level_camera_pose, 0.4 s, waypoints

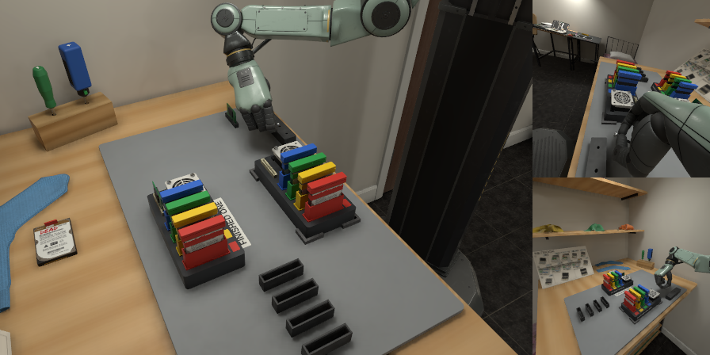R 16 581 862, 33 94 4, 6 2 -100, 0, tips 23 46 128, 25 63 130, 8 53 80, -13 50 72. Base. Camera 649, 0 65 76, 100 0 0
R504645465533594504506502400000t500500500i500500500m500500500r500500500 B500500500

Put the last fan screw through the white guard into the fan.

R508640459563575480464505407000t500503499i500498499r500499501
